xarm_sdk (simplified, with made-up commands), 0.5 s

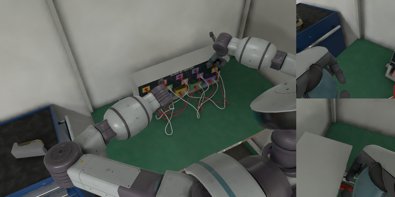R 808 -392 181, 34 38 -86, -4 -91 -41, 10, tips 24 37 133, 26 80 136, 9 54 93. L 635 129 215, 18 -29 -94, -50 -85 17, 7, tips 24 -38 133, 26 -78 135, 9 -54 92. Base. Camera -124 405 1190, 64 -25 -73, -43 -90 -8
right.set_servo_cartesian([808.0, -392.0, 180.9, -154.5, -16.9, -10.3])
right.set_gripper_position(70)
right.move_thumb(23.9, 36.8, 133.4)
right.move_index(26.0, 79.8, 135.5)
right.move_middle(8.7, 54.4, 92.6)
left.set_servo_cartesian([634.8, 129.2, 215.3, 169.9, -17.0, -27.2])
left.set_gripper_position(50)
left.move_thumb(24.2, -38.5, 133.1)
left.move_index(26.5, -77.5, 135.0)
left.move_middle(8.8, -54.2, 92.3)
base.move(0.0, 0.0, 0.0)

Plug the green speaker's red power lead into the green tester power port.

right.set_servo_cartesian([792.0, -394.8, 199.8, -155.1, -16.9, -9.6])
right.move_thumb(23.9, 36.2, 133.1)
right.move_middle(8.7, 54.4, 92.8)
left.set_servo_cartesian([634.6, 129.2, 215.5, 169.9, -17.0, -27.2])
left.move_thumb(24.3, -38.2, 133.2)
left.move_index(26.8, -77.7, 135.4)
left.move_middle(8.8, -54.9, 91.7)
